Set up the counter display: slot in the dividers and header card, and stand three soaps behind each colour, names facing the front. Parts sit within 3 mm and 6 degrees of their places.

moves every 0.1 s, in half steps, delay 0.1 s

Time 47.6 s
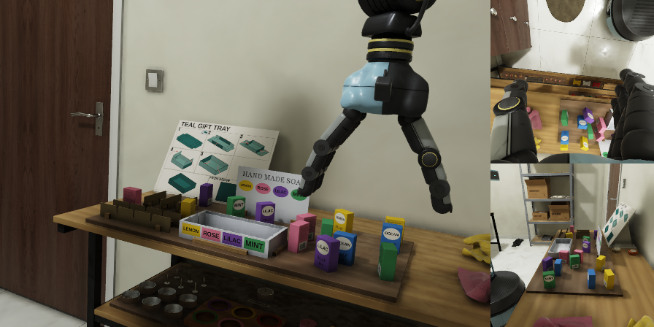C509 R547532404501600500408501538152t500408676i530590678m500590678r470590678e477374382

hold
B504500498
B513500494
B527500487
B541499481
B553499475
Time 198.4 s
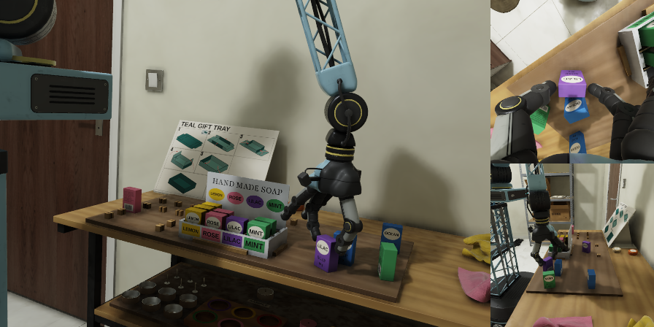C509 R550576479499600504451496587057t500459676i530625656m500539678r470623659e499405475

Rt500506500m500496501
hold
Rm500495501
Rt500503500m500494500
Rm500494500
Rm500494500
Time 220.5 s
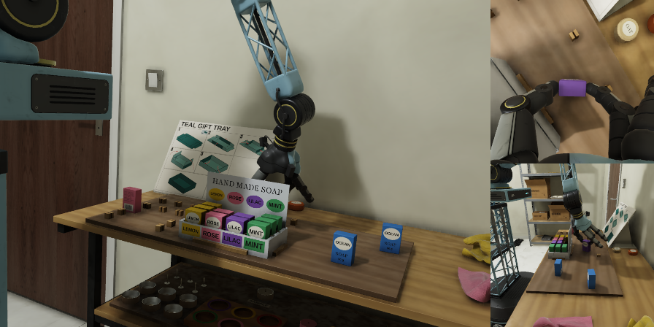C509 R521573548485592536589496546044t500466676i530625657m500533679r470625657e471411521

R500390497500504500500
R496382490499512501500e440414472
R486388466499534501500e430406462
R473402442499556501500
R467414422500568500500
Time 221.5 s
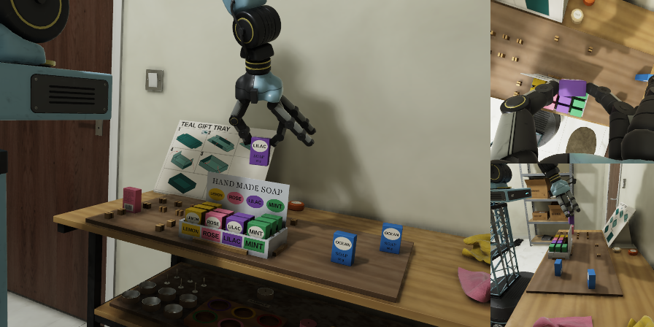C509 R510527525515592537596496471044t500466676i530625657m500533679r470625657e439369497

R487558465497528500500e514522531
R496592487e547556566
R500608500e561576583
R501600501500500500500e556580580
R500578497
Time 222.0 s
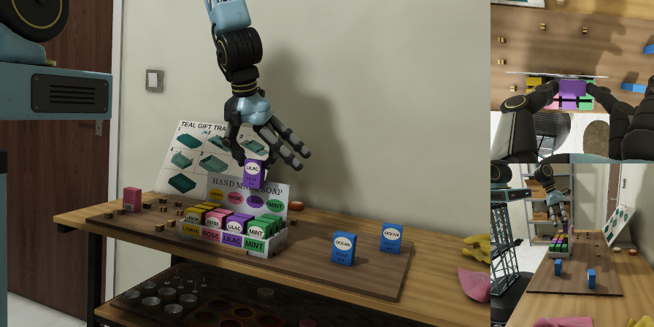C509 R508545519520592533589496455044t500466676i530625657m500533679r470625657e443375504

R500554497
R500528500
hold
R500500500
hold
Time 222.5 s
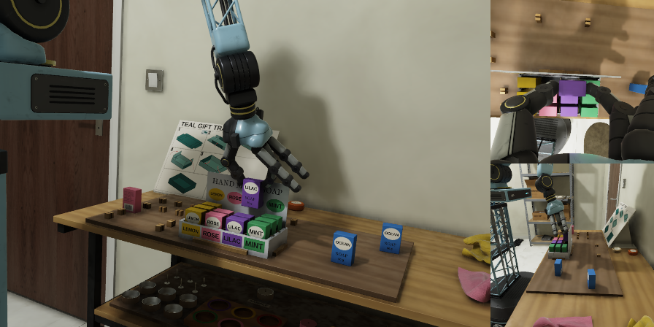C509 R508555518520592533589496455044t500466676i530625657m500533679r470625657e449386515

hold
R500506500501500499500
R497512500
R497520500
R499522501
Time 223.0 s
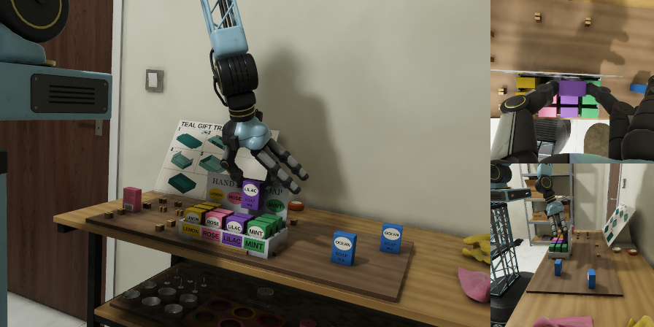C509 R507556518521592533589496455044t500466676i530625657m500533679r470625657e449387516

R500528500
R500532500
R500532500
R500530500
R499528499
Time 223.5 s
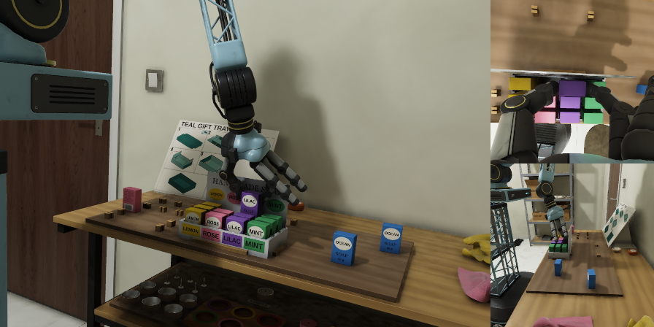C509 R507564518521592533589496455044t500466676i530625657m500533679r470625657e452396523

R499528499
R500522500
R501516499
hold
R499502499
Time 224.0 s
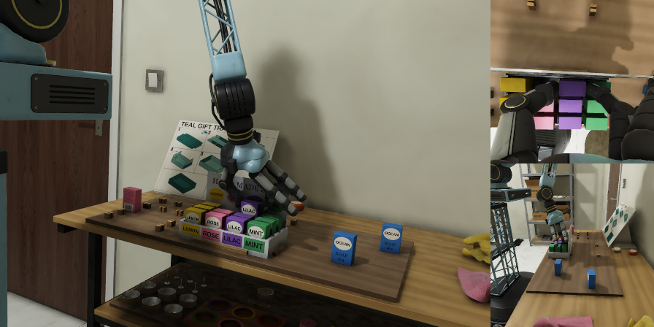C509 R507569518521592533589496455044t500466676i530625657m500533679r470625657e454401526

R500500500
hold
hold
Rt500487501m500509501
Rt500485501
Rt500485501m500509501
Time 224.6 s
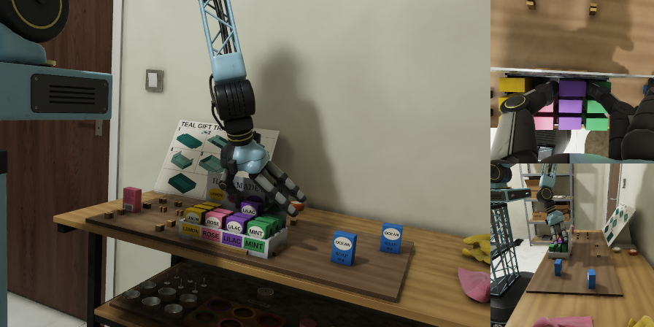C509 R507570518521592533589496455046t500464677i530625657m500534679r470625657e454402527

Rt500488500m500509501
Rt500491499m500509501
Rm500509500
Rt500497499m500509500
Rt500499499m500509500
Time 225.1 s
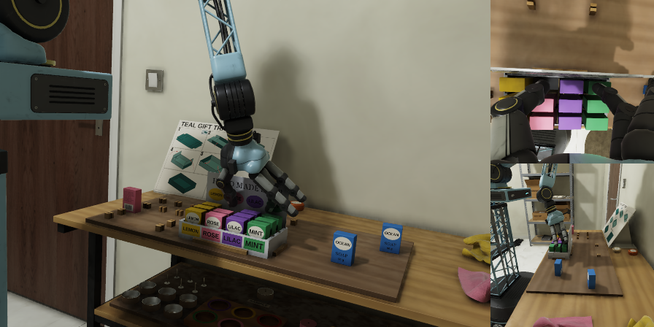C509 R507569518521592533589496455079t500446677i530625657m500549681r470625657e454402527

Rm500509499
Rm500509499
Rm500509499
Rm500509499
Rm500508499
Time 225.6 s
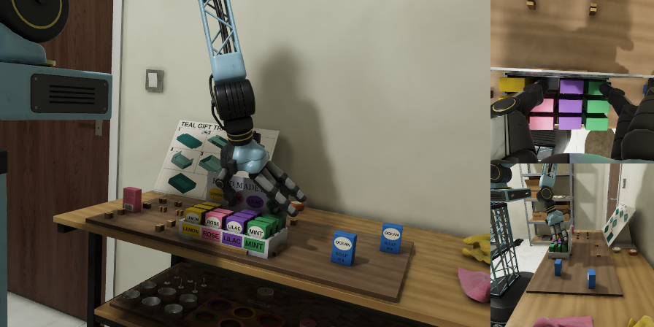C509 R507569518521592533589496455093t500445676i530625657m500562680r470625657e454402527

R500492500t500503500m500501498
R500476500t500506500m500495499
R497446503499500501500t500510500m500491499e467450476
R493414504496500501500t500504500m500490500e429432478
R483406511493500504500t500503500m500489500e411422474
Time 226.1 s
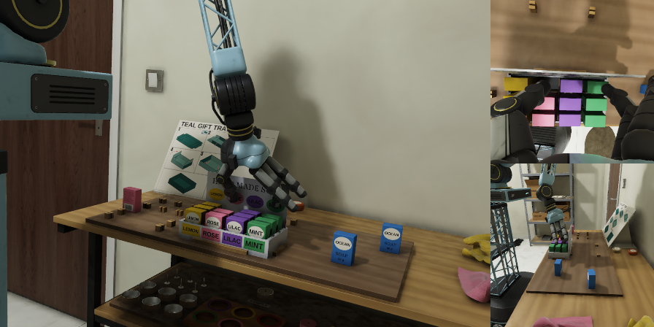C509 R507565518521592533589496455089t500450676i530625657m500563678r470625657e452397524

R469418517487500507500t500503500m500489500e422420460
R463434523484502507500m500489500
R462442524484502507500m500489500e437436455
R448460530484500507500t500504499i500499501m500495499r500499500e433460479
R435482537483500509500t500501500i500499500m500499500r500500499e428482505
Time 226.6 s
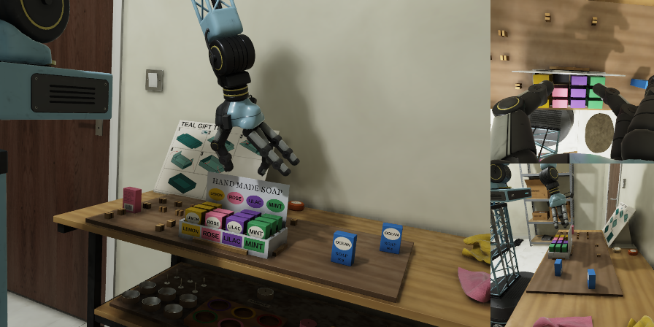C509 R499544523516596523589496454067t500455676i530625657m500545678r470625657e430377514

R427496543482500510500i500500499m500498500r500501499e422500525
R424502543480500509500t500503500i500500501m500494500r500503498e424508529
R418508546480500509500t500508499i500497503m500487498r500499500e431510527
R414514547480500509500t500499500i500501500m500499500r500503497e437514527
R410518552480502511500t500497500e437520530
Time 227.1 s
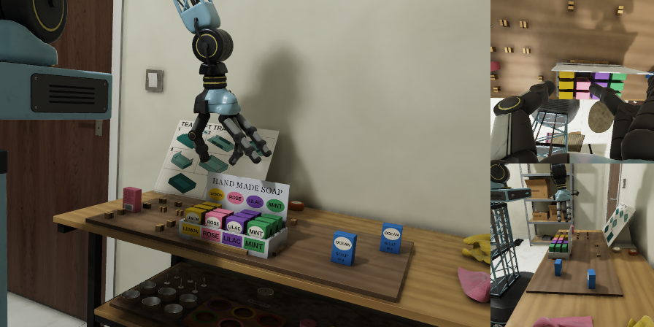C509 R483543532510599510589495455057t500458676i530623658m500539678r470622659e415377518

R404518554477502511500m500506501e439522530
R396520557476502513500r500501499e444526531
R389520562475500514500e430538540
R382522566473502516500
R379522569472502514500
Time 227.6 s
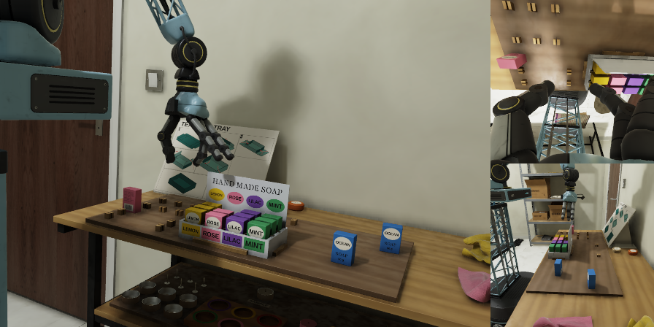C509 R455549547499599488589496455062t500456676i530625657m500542678r470624657e394386529

R380526567473502513500
R384536566475500514500
R396552557477500514500
R420572544482502513500
R449578529489502509500e490578550
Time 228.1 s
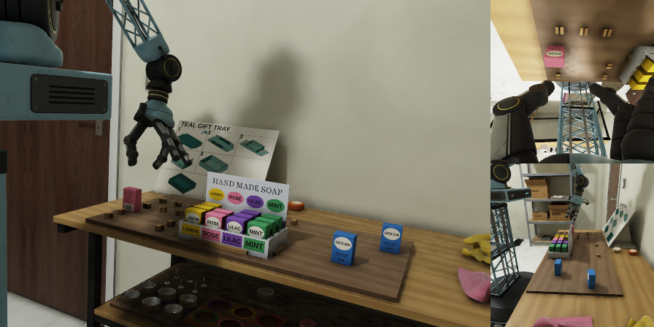C509 R429556562490594468589495455062t500456676i530625657m500542678r470624657e380400539

R479566513e500558537
R493544504e506532520
Re509512508
hold
R503498500
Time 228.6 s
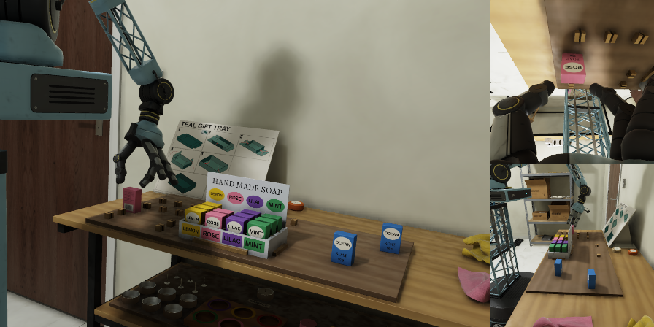C509 R422570565486592463589495455063t500456676i530625657m500542678r470624657e379413547

hold
hold
hold
R500514500t500503500m500497500
R503528500i500499501m500495499r500499501
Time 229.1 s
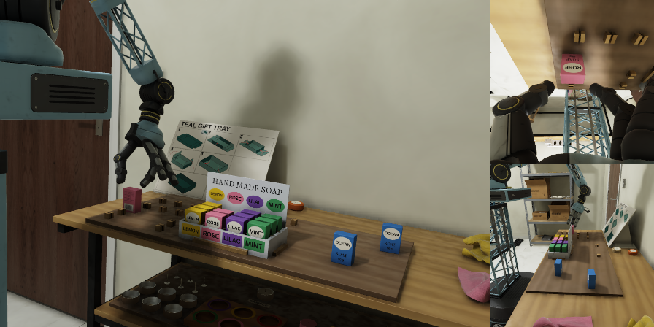C509 R422569565486592464589496455063t500456676i530625657m500542678r470624657e379413546

R503538500499500501500t500501500i500499500m500499500r500501500
R503534500t500502500m500497500r500500501
R501522499t500501500i500501499m500501500r500499500
Ri500503497r500499500
Ri500503497m500501500r500501499
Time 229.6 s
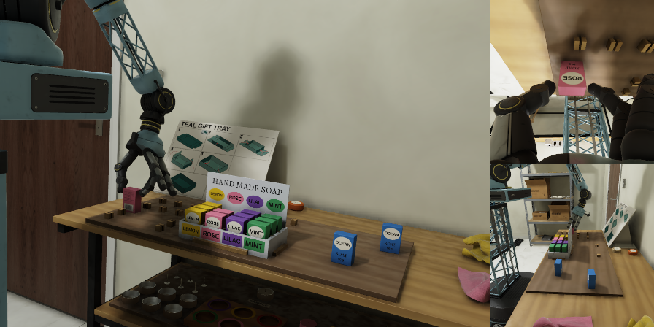C509 R423577565485592463589496455057t500458676i530620661m500538678r470624658e381418550

Ri500505496
hold
Rt500507500m500496501
hold
Rm500495500
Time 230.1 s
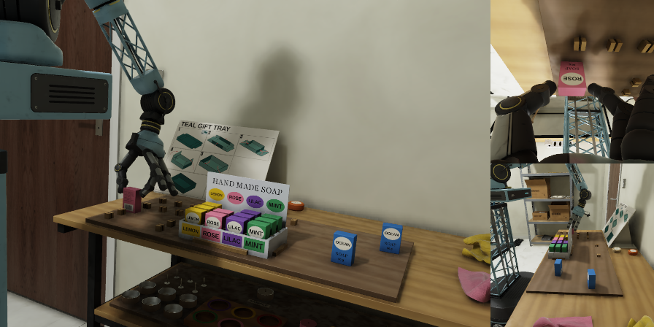C509 R423577565485592463589496455053t500461676i530623658m500538678r470625657e381418550

Ri500502498m500494500
Rt500502500m500494500
Rm500495500
Rt500503500m500494500
Rt500504500
Rt500505500m500494499
Rt500506500
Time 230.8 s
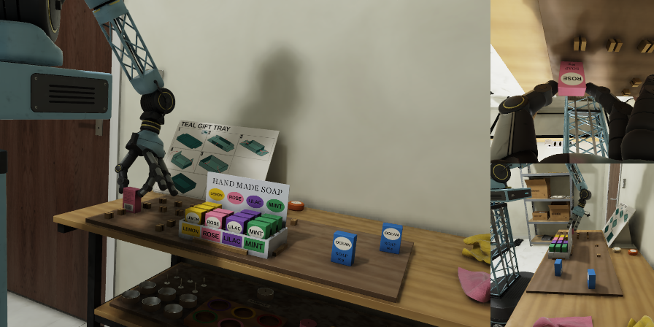C509 R423576565485592463589496455044t500465676i530623659m500532679r470625657e381418550

Rt500506499
Rt500507498
hold
R500498500
R500484500
R501466499
R501432499500498500500
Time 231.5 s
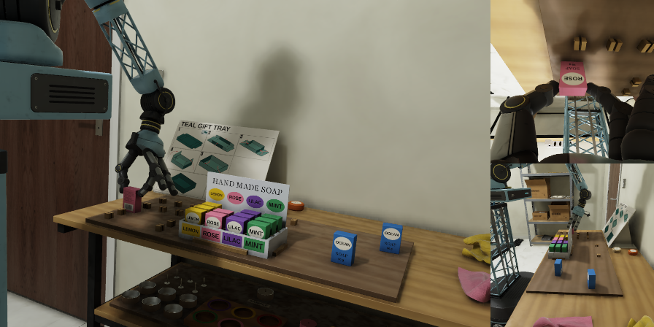C509 R423576566485592463589496455044t500466676i530623659m500533679r470625657e381418549

R506408497500490500500e483438461
R520402489500466500500
R538416479500442500500
R551438471497428500500
R556456469497424500500
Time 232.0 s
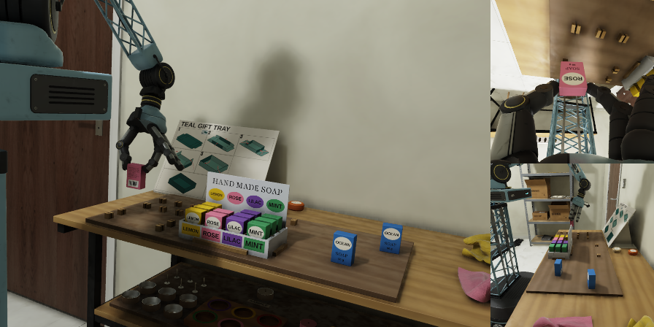C509 R427556563493592462596496474044t500466676i530623659m500533679r470625657e378403540

R558468464499422499500
R559472466500422500500
R562474463499422499500
R562474463499422499500
R562474463499422499500
